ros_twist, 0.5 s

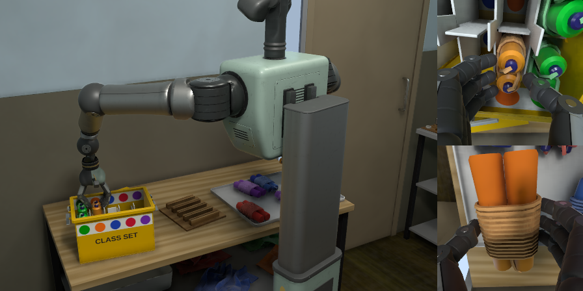R 459 -624 102, 0 6 -100, 9 99 6, 68, tips 0 -44 145, 23 41 147, 0 41 147, -23 42 147. L 611 341 163, 1 -3 -100, 36 93 -2, 33, tips 0 25 145, 23 -25 147, 0 -26 147, -23 -22 147. Base. Camera -861 1020 963, 71 -62 -35, -66 -75 -1

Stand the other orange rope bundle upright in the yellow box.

right_twist: {linear: {x: 0.042, y: 0.200, z: 0.082}, angular: {x: 0.49, y: -0.18, z: 0.50}}
right_gripper: {position: 0.053}
right_thumb: {thumb_x: 0.000, thumb_y: 0.000, thumb_z: 0.000}
right_index: {index_x: 0.000, index_y: 0.000, index_z: 0.000}
right_middle: {middle_x: 0.000, middle_y: 0.000, middle_z: 0.000}
right_ring: {ring_x: 0.000, ring_y: 0.000, ring_z: 0.000}
left_twist: {linear: {x: -0.001, y: -0.006, z: 0.122}, angular: {x: 0.00, y: 0.00, z: 0.02}}
left_gripper: {position: 0.033}
left_thumb: {thumb_x: 0.000, thumb_y: -0.002, thumb_z: 0.000}
left_index: {index_x: 0.000, index_y: 0.004, index_z: 0.000}
left_middle: {middle_x: 0.000, middle_y: 0.004, middle_z: 0.000}
left_ring: {ring_x: 0.000, ring_y: -0.003, ring_z: 0.000}
cmd_vel: {linear: {x: 0.000, y: 0.000}, angular: {z: 0.000}}
